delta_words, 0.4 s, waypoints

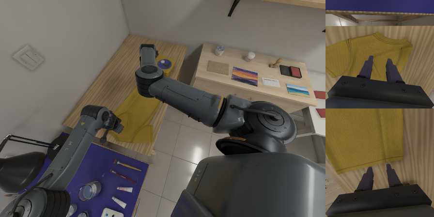R -112 683 550, -14 99 8, -86 -16 49, 38. L -287 683 181, -14 99 8, -86 -16 49, 38. Base. Head -56 65. Camera 771, 0 90 43, 100 0 0

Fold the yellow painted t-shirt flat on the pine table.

R right 95 up 14 near 51 tipnear 4 tipright 6 close 1 L right 145 up 14 near 40 tipnear 4 tipright 6 B500500500
